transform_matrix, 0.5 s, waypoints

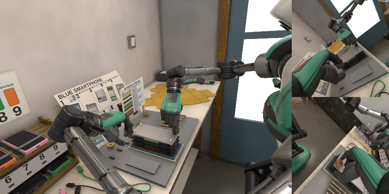R 407 -1 108, 0 1 -100, -18 98 0, 21, tips 16 24 124, 15 78 126, 7 44 74, -10 40 66, -21 39 60. L 504 201 167, 1 -35 -94, 1 94 -35, 17, tips 15 -31 125, 23 -63 125, 6 -63 125, -10 -41 66, -21 -39 59. Base. Camera 199 558 494, 47 -79 -38, -87 -48 -9
right matrix: -0.984 -0.177 0.002 0.407 -0.177 0.984 0.005 -0.001 -0.003 0.005 -1.000 0.108; gripper: 0.021; thumb: 0.016 0.024 0.124; index: 0.015 0.078 0.126; middle: 0.007 0.044 0.074; ring: -0.010 0.040 0.066; little: -0.021 0.039 0.060
left matrix: -1.000 0.013 0.005 0.504 0.010 0.937 -0.349 0.201 -0.009 -0.348 -0.937 0.167; gripper: 0.017; thumb: 0.015 -0.031 0.125; index: 0.023 -0.063 0.125; middle: 0.006 -0.063 0.125; ring: -0.010 -0.041 0.066; little: -0.021 -0.039 0.059
base: 0.000 0.000 0.000

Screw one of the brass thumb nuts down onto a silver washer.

right matrix: -0.985 -0.173 0.004 0.413 -0.173 0.985 0.002 0.021 -0.004 0.002 -1.000 0.106; gripper: 0.017; thumb: 0.015 0.024 0.124; index: 0.015 0.068 0.125; middle: 0.007 0.044 0.075; little: -0.021 0.039 0.059
left matrix: -1.000 0.012 0.004 0.505 0.010 0.937 -0.348 0.201 -0.008 -0.348 -0.938 0.166; middle: 0.006 -0.062 0.125; ring: -0.010 -0.040 0.065; little: -0.022 -0.040 0.059
base: 0.000 0.000 -0.001
